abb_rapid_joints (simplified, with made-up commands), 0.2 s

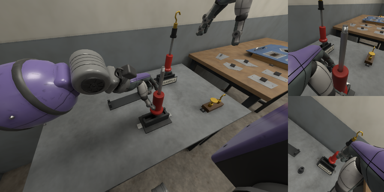R joints 35 88 49 115 95 -103 25, 384 -400 341, 0 0 -100, 100 0 0, 96, tips 15 -12 123, 21 106 124, 4 106 125, -13 107 122. L joints 115 18 -79 114 72 -52 65, 380 -188 168, -39 -42 -82, -70 71 -3, 44, tips 15 -6 124, 15 -87 125, 6 -44 75, -10 -40 66. Torso joints 303. Base. Camera 189 -39 425, 61 -33 -72, -48 -88 0
T_ROB_R: MoveAbsJ [35.3,88.4,49.5,115.2,94.6,-102.7,24.7], v10, fine, tool0;
T_ROB_R: g_MoveTo 96.0;
T_ROB_R: Set_thumb [14.9,-12.0,123.1];
T_ROB_R: Set_index [21.1,105.6,124.2];
T_ROB_R: Set_middle [3.9,106.3,125.3];
T_ROB_R: Set_ring [-12.6,106.7,121.6];
T_ROB_L: MoveAbsJ [115.3,17.9,-79.5,114.4,72.2,-51.7,64.9], v10, fine, tool0;
T_ROB_L: g_MoveTo 44.2;
T_ROB_L: Set_thumb [15.3,-6.3,124.4];
T_ROB_L: Set_index [15.3,-87.5,125.5];
T_ROB_L: Set_middle [6.1,-43.6,75.0];
T_ROB_L: Set_ring [-10.0,-40.1,65.6];
Set_torso [303.1];
Set_base [0.0,0.0,0.0];

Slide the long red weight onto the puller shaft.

T_ROB_L: MoveAbsJ [115.6,20.9,-78.2,113.2,76.9,-51.5,59.5], v150, fine, tool0;
T_ROB_L: g_MoveTo 44.3;
T_ROB_L: Set_thumb [15.3,-6.1,124.2];
T_ROB_L: Set_index [15.0,-88.0,125.5];
T_ROB_L: Set_middle [6.1,-43.9,74.3];
T_ROB_L: Set_ring [-10.1,-40.8,65.1];
Set_base [-0.1,0.0,0.0];
